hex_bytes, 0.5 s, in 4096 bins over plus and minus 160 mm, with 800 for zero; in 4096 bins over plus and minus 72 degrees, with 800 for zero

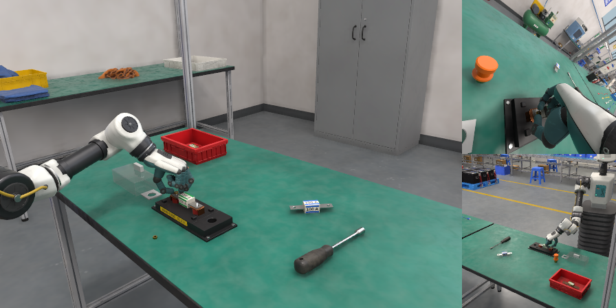R -165 469 955, 7 99 -8, 100 -6 7, 3, tips 18 34 107, 19 59 108, 7 45 66, -10 42 59, -22 41 54. Base. Camera 513, -1 35 94, 100 4 0

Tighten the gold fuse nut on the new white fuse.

8138188118057FD1A4F7B8008008007F38148008007FC8528017F782D8117E2835800800800
